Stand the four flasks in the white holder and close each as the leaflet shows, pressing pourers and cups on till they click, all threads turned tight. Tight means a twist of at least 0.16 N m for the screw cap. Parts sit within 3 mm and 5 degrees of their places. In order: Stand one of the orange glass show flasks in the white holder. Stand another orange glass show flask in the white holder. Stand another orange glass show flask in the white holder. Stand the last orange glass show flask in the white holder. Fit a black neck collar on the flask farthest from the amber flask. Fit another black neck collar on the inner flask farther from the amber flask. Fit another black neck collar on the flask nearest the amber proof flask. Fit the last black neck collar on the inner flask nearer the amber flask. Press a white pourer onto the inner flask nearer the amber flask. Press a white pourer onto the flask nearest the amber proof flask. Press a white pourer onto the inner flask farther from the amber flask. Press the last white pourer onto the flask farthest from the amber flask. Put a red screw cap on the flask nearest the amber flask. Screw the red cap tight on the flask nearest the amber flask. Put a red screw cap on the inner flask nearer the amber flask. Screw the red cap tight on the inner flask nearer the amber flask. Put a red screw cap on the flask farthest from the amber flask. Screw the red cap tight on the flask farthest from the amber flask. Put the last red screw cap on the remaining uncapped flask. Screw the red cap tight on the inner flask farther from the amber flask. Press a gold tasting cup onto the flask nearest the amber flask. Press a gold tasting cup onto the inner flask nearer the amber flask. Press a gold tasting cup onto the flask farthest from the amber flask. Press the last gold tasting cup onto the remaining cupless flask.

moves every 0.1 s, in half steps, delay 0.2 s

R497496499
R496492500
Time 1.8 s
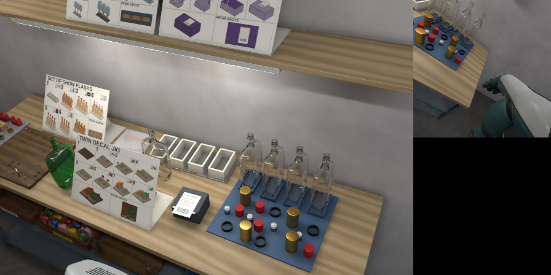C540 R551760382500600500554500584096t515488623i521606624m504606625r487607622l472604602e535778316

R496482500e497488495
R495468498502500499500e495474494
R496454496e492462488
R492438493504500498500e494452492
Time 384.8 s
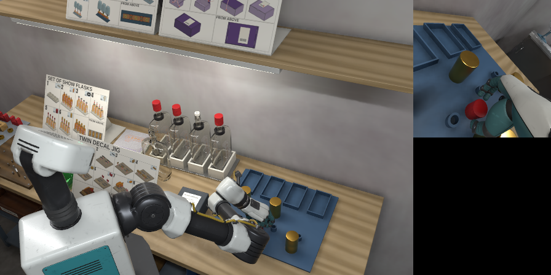C540 R523820496500600500598500482047t515516624i524578625m507578626r490540566l478539559e507746424

Rt500504500i500496500m500494500
Ri500496500m500495500
Rt500504500i500496500m500494500
R498498501t500504500i500496500m500494500
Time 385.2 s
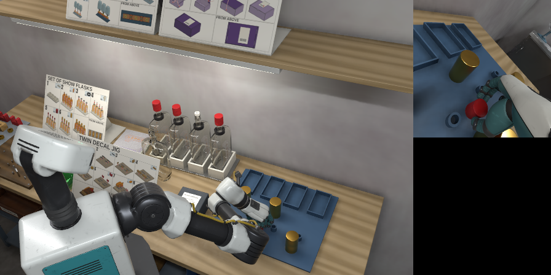C540 R523820496500600500598500482034t515521624i524571625m506571626r490540566l478539559e507747424

Rt500499500i500496500m500499500
R498486501t501506499i499498500m500497499
R498466501t502517496i499494499m499493497r500500497l500500498
R498452501t503528492i498490497m499488495l501500497
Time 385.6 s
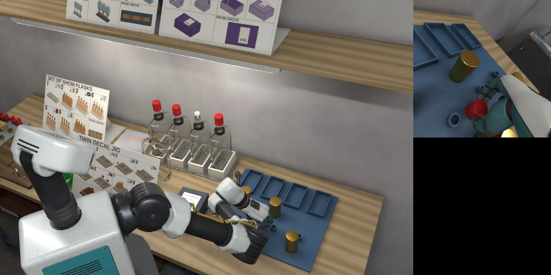C540 R523820496500600500598500482031t515521625i524568626m507567626r490540566l478539559e507746424

R497448499t503529491i498487496m499486494r500500497
R497458499t502528491i498485495m500485494r500500497l501501498
Rr500500497l501500498
Rt501525492i499487496m500487495r500500497l500500498
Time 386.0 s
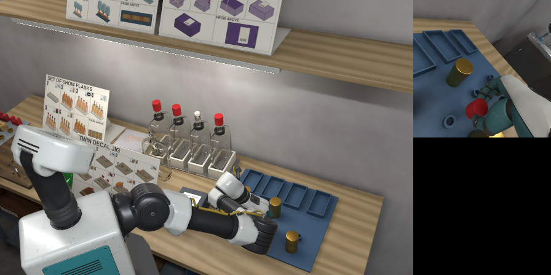C540 R523811496500600500598500482027t515525624i523568625m506567625r490540562l479540556e515735426

Rt501520494i499490497m500490496r500500497l500500498
R497496499l500500498
Rr500501497l500501498
Rm500490497l500501498
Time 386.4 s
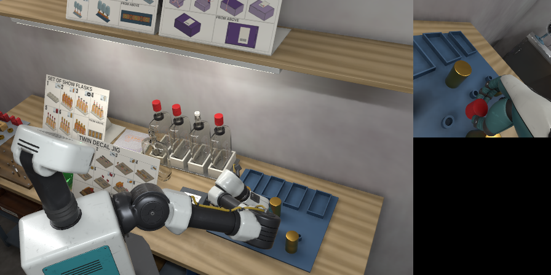C540 R523811497500600500598500482028t515524624i524567625m506566625r490540559l479540554e516734426

B501501500
B506505500
Rr499501499l500501499 B516513500
B527523500
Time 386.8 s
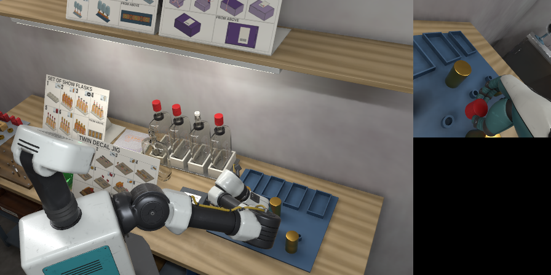C540 R522811497500600500598500482028t515524624i524568625m507567626r490541557l479541552e515734427

B536531500
B542536500
B545538500
B545537500
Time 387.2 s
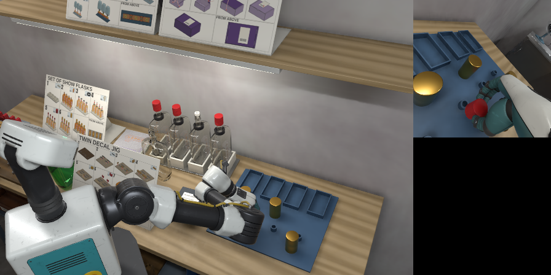C540 R508810504500600500598500482028t515524624i524568625m507567626r490542556l478542551e503735433

B539533501
B532527501
B523519500
B511509500
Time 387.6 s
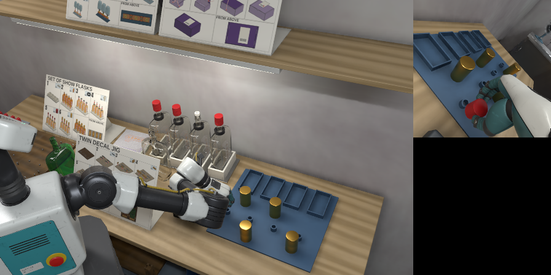C540 R486810516500600500598500482028t515524624i524568625m507567626r490542556l478542551e482734444

hold
hold
hold
hold
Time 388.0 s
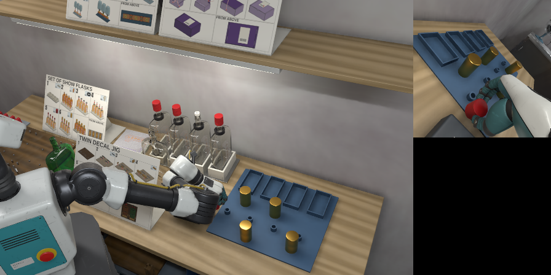C540 R482811518500600500598500482028t515524624i524568625m507567626r490542556l478542551e475734448

hold
hold
hold
hold
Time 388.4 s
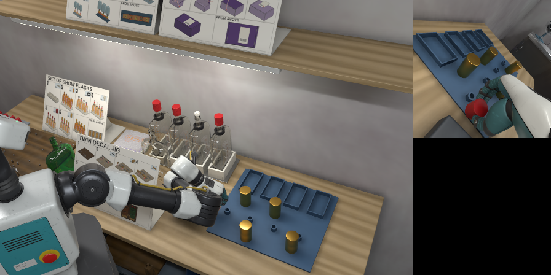C540 R482810518500600500598500482028t515524624i524568625m507567626r490542556l478542551e475734448

R498486513500492500500
R494474529500484500500
R489458548500474500500
R489448563500466500500
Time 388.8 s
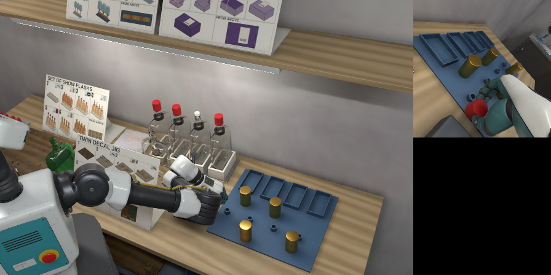C540 R482809520500600500599500486028t515524624i524568625m507567626r490542556l478542551e475734448

R487442571500462500500
R488440573500460500500
R488440573500460500500
R488438573500460500500
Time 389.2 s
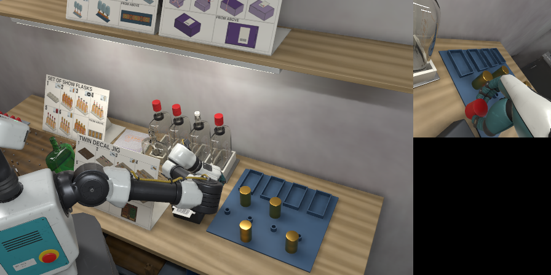C540 R480798534500600500599500512028t515524624i524568625m507567626r490542556l478542551e478726456

R488440570500460500500
R488438570502458499500
R487438568502460499500
R488438566500460500500
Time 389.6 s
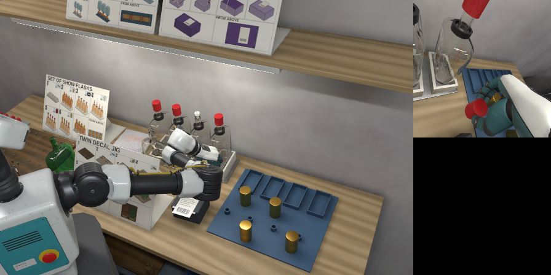C540 R478788547500600499593500537028t515524624i524568625m507567626r490542556l478542551e478721460

R489438563500460500500
R492438561500460500500t501522494m499488495r500501499
R491440555500460500500
R490442550500460500500
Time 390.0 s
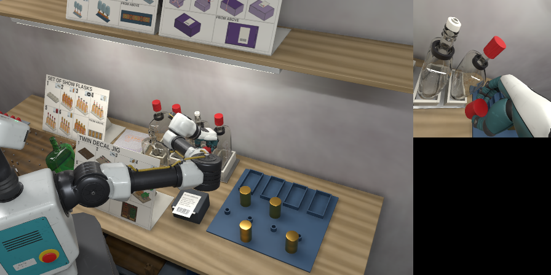C540 R476776560500600499579500561028t515524624i524568625m507567626r490542556l478542551e479716466

R490442546502460499500m500489496r500501500
R492444542501460502500
R493442539501458502500
R494442536503460501500
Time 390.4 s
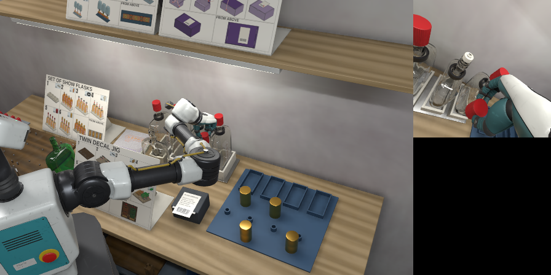C540 R475764571500600499556501583028t515524624i524567625m506566625r490543556l478542551e478712470

R493444532503460501500t501523493i498489497m499488495
R495446531502460499500
R495450531502460499500t501525493
R492454530502460499500t502527492i498487497m500486495
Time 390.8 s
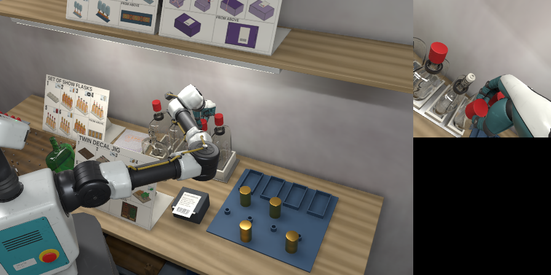C540 R474754577500600500534500594028t515524624i524567625m506566625r490543556l478542551e477711473

R492458530502460499500t502529490i498486496m500486494
R491462528499460498500
R491470531499460498500t502528491
R491474531500458500500
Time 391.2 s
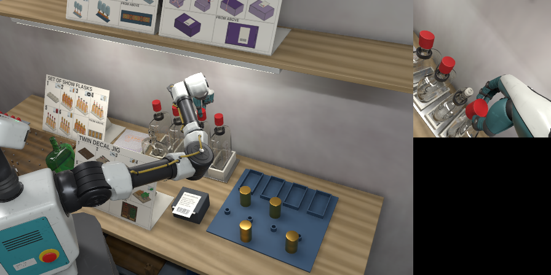C540 R473746584500600500507500600027t515525624i523568625m506566625r490543556l478542551e470717480

R488482531500460500500
R488484531498460501500
R487490529499462498500
R485490525502462499500
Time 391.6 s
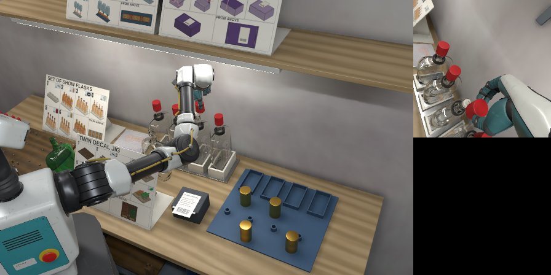C540 R471742591499600499479500598027t515525624i523567625m505566625r490543556l478542551e458719493

R484494516503470498500
R486494508503478498500
hold
Rt501521494i499490497m500490496
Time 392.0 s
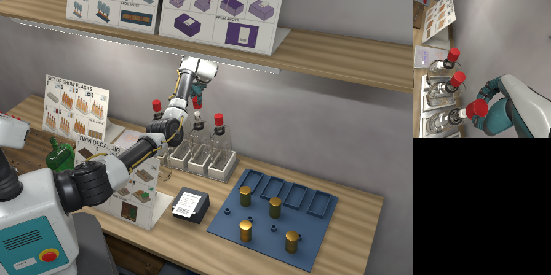C540 R469741596499600500457500590027t515525624i523567625m505566625r490543556l478542551e446709506

Rt500520494
R499496494500500500500
hold
hold
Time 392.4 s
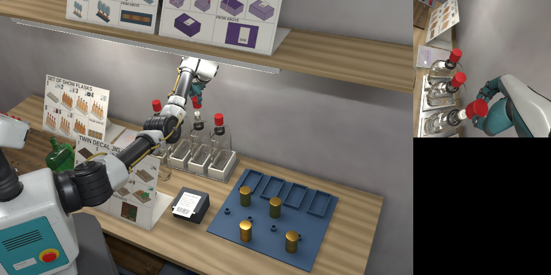C540 R469741597500600500454500589028t514524624i524568625m505567625r490543556l478542551e444707507

R496494493
R497500490
R493508485
R491514482
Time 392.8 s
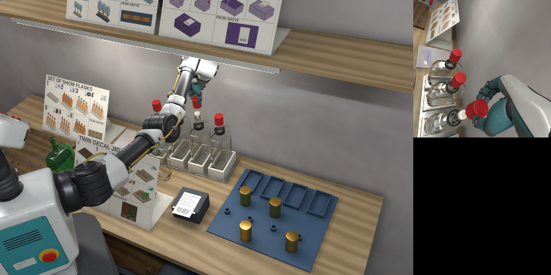C540 R469741597500600500454500589028t514524624i524567625m505567625r490543556l478542551e444706508

R492516484
R496512489
R496504493
Rt502520495
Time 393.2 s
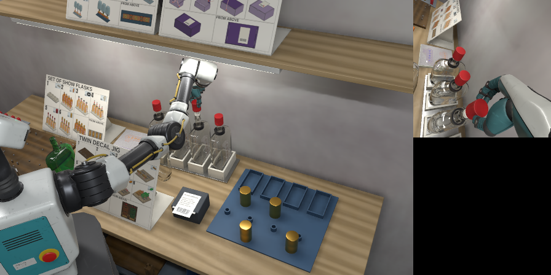C540 R468745595500600500454500589028t513524624i524567625m505567625r490543556l478542551e447713504

hold
R497496495
R499498494
R498510492
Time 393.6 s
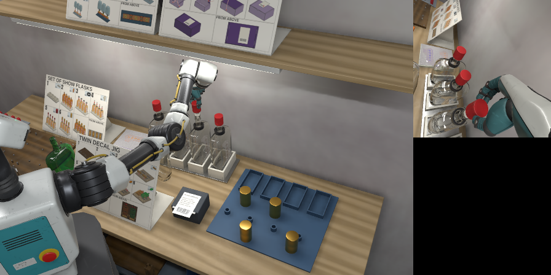C540 R468745595500600500454500589028t514524624i524567625m505566625r490543556l478542551e447713504

R498522489
R498530489
R498530492
R497526495
